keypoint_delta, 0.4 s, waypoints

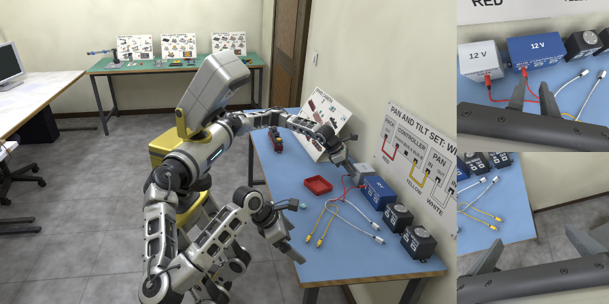R 173 633 571, 64 77 3, 5 0 -100, 110. L 509 706 1010, 61 76 -24, -36 0 -93, 24. Base. Camera 1627, -1 51 86, 100 2 0

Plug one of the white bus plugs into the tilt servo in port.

R500500500 L535513419439505455472505433 B500500500
